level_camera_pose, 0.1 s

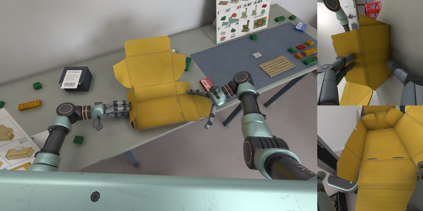R 169 646 350, -81 53 -27, -26 10 96, 126, tips 0 -100 126, 12 102 129, -12 102 129. L -144 617 332, 96 20 18, -23 96 13, 77, tips 0 48 145, 12 -46 147, -12 -46 147. Base. Head 2 60. Camera 683, 0 87 50, 100 0 0
R542662338419553473474510596126t500500500i500500500m500500500 L464654333596520518477596513077t500500500i500500500m500500500 B500500500 E500500

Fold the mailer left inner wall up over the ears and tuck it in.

R537662337420548464468516593126t500498498 L464654333596520518477596513076i500502500
